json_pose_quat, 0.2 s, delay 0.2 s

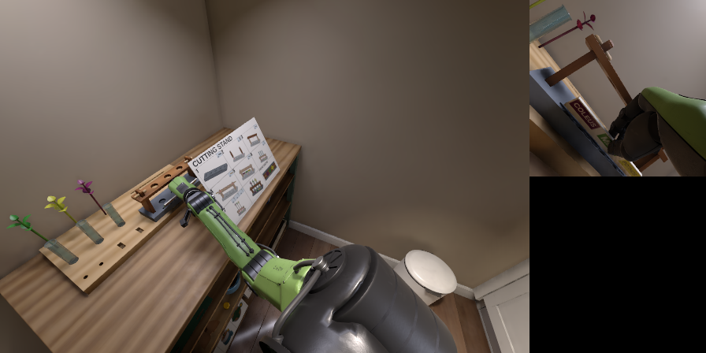R 737 -262 82, 63 -29 -72, 78 21 59, 0, tips 15 39 125, 24 54 126, 6 54 126, -10 43 56. Base. Head -49 40. Camera 106 -64 635, 51 -57 -64, -75 -66 0
{"arm": {"position": [0.737, -0.262, 0.082], "rotation": [0.358, 0.618, 0.691, 0.110], "gripper": 0.000, "thumb": [0.015, 0.039, 0.125], "index": [0.024, 0.054, 0.126], "middle": [0.006, 0.054, 0.126], "ring": [-0.010, 0.043, 0.056]}, "base": [0.000, 0.000, 0.000], "head": [-0.849, 0.701]}

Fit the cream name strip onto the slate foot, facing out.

{"arm": {"position": [0.742, -0.260, 0.077], "rotation": [0.355, 0.618, 0.692, 0.108], "thumb": [0.016, 0.050, 0.121], "index": [0.023, 0.049, 0.124], "middle": [0.006, 0.048, 0.123], "ring": [-0.010, 0.042, 0.056]}}
